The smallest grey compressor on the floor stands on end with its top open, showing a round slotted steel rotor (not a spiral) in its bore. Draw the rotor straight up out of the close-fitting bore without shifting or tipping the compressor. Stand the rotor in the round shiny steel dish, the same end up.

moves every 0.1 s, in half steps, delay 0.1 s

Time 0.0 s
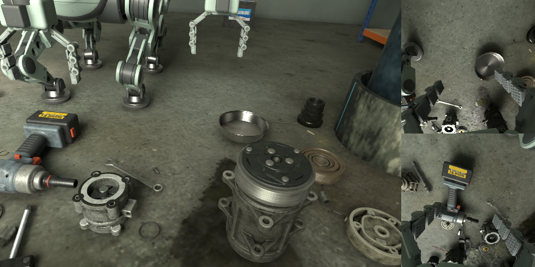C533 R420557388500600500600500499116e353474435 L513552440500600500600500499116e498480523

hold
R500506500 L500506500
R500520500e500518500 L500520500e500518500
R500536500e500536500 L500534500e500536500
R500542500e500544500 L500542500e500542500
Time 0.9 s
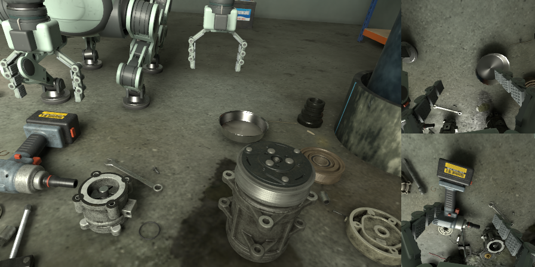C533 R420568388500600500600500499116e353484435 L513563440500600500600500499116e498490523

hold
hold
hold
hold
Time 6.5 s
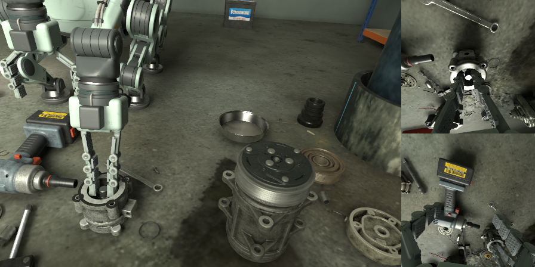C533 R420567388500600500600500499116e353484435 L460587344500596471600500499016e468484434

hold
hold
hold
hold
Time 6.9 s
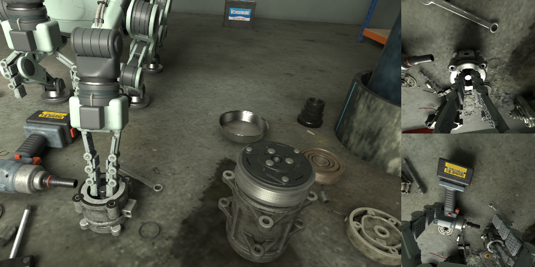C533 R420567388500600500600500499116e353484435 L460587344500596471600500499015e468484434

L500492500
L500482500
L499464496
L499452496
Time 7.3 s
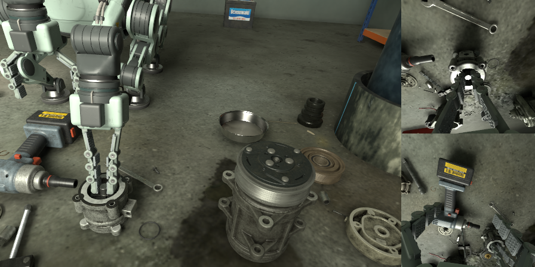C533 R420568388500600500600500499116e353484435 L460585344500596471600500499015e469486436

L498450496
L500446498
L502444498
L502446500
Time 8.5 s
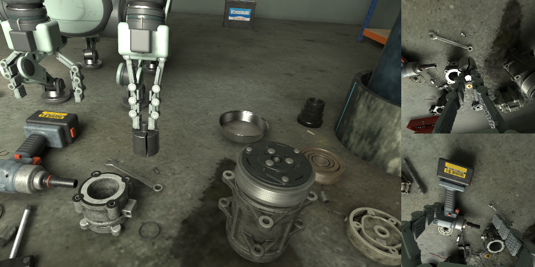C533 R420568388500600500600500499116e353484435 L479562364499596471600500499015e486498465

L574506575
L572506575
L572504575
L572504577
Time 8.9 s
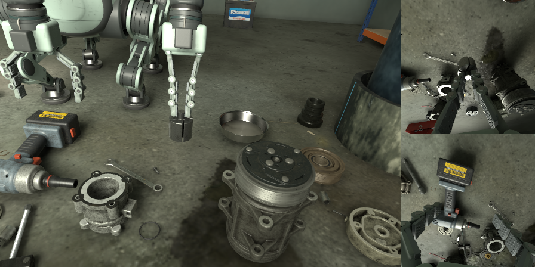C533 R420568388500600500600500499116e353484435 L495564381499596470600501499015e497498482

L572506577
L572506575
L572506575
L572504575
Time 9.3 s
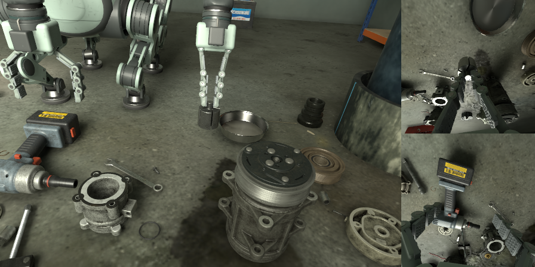C533 R420568388500600500600500499116e353484435 L511566399499596470600501499015e506494499

L572506577
L570508576
L568512572
L561516565
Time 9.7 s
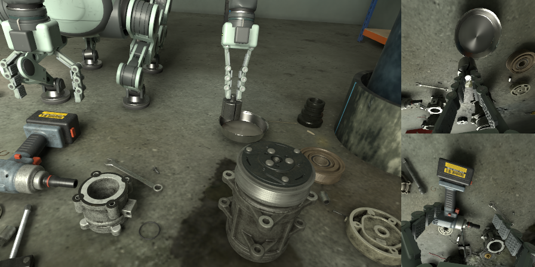C533 R420568388500600500600500499116e353484435 L526568416499596470600501499015e513487513

L549522552
L535524540
L523520523
L511514509
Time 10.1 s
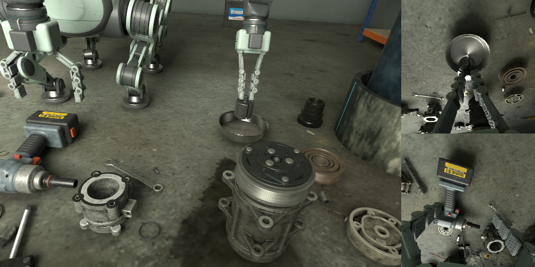C533 R420568388500600500600500499116e353484435 L536574427499596471600500499015e515482520

L502506502
hold
hold
L500494500
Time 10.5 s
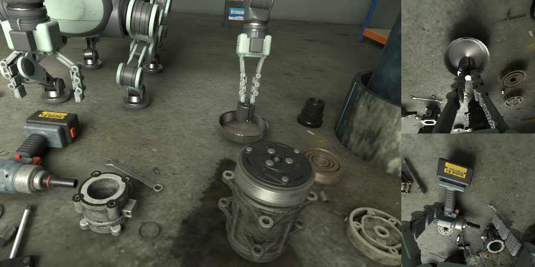C533 R420568388500600500600500499116e353484435 L537576427500596471600500499015e515482519

hold
hold
L500494500
hold
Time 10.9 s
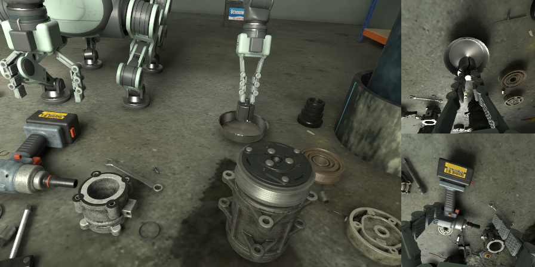C533 R420568388500600500600500499116e353484435 L537576427500596471600500499015e515482519

hold
hold
L500504500
L500516500
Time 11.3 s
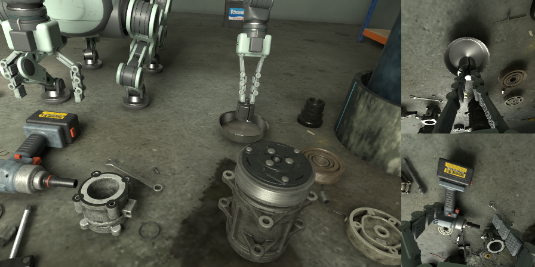C533 R420568388500600500600500499116e353484435 L537576427500596471600500499015e515482519

L500530500
L500536502
L500532500
L500522500
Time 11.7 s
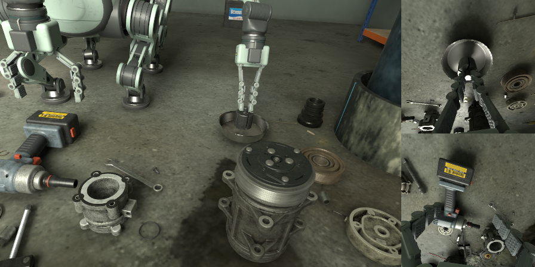C533 R420568388500600500600500499116e353484435 L537584427499596471600500499015e514485516

L500512500
L500506502
hold
hold
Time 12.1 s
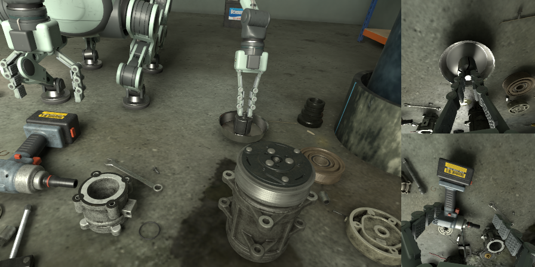C533 R420567388500600500600500499116e353484435 L537587427500596471600500499015e513486514

L500504502500500500515
hold
hold
hold
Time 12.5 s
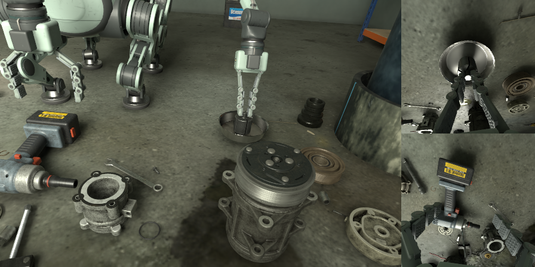C533 R420567388500600500600500499116e353484435 L537587427500596471600500499016e513486514

L500502500
hold
L500494500500500500540
L500486500500500500540
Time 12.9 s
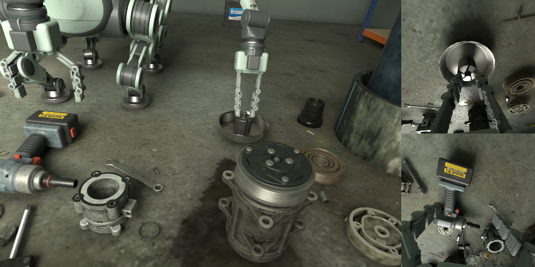C533 R420568388500600500600500499116e353484435 L537587427500596471600500499031e513486514

L500470500500500500540
L500450502500500500540
L500434500500500500540
L500424500500500500540
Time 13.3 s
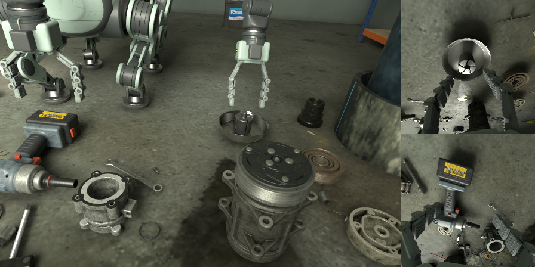C533 R420567388500600500600500499116e353484435 L537578427500596471600500499081e515484518

L500424500500500500528
L498434500e512482519
L498452500e507488511
L500470500e507490505
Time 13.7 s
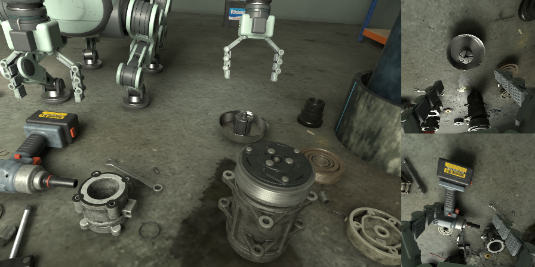C533 R420568388500600500600500499116e353484435 L537563427500596470600499499116e518478523

L500484500e504494501
hold
hold
hold
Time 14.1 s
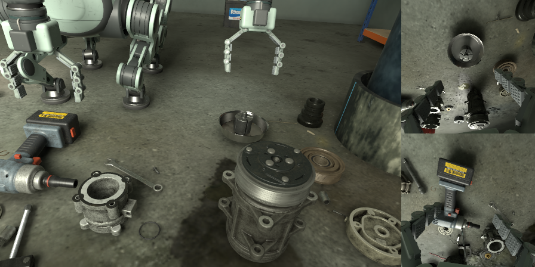C533 R420567388500600500600500499116e353484435 L537560427500596471600500499116e519477524

hold
hold
L502500500
hold
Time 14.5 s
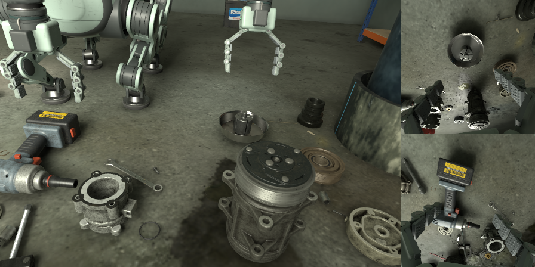C533 R420567388500600500600500499116e353484435 L537560427500596471600500499116e519477524

hold
hold
hold
hold
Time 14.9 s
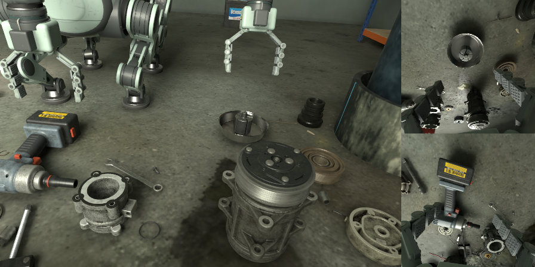C533 R420567388500600500600500499116e353484435 L537560427500596471600500499116e519477524

hold
hold
hold
hold
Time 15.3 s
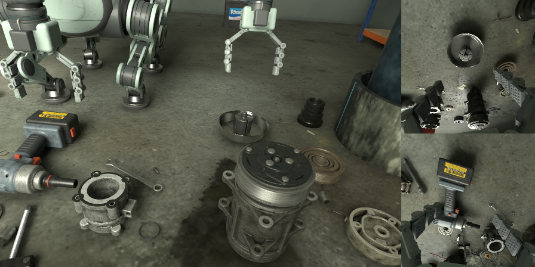C533 R420567388500600500600500499116e353484435 L537560427500596471600500499116e519477524

hold
hold
hold
hold
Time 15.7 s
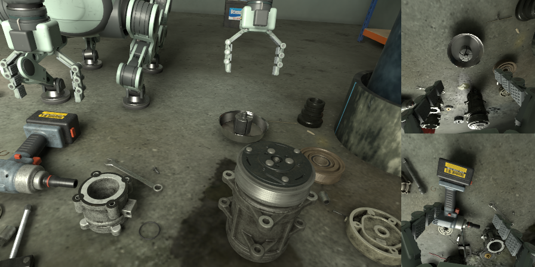C533 R420567388500600500600500499116e353484435 L537560427500596471600500499116e519477524

hold
hold
hold
hold
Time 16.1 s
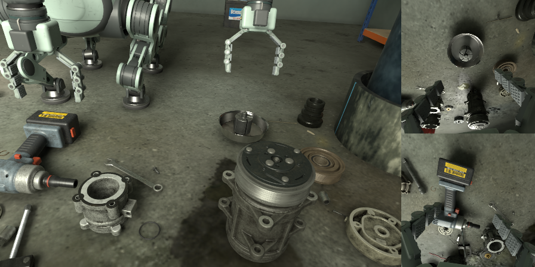C533 R420567388500600500600500499116e353484435 L537560427500596471600500499116e519477524

done
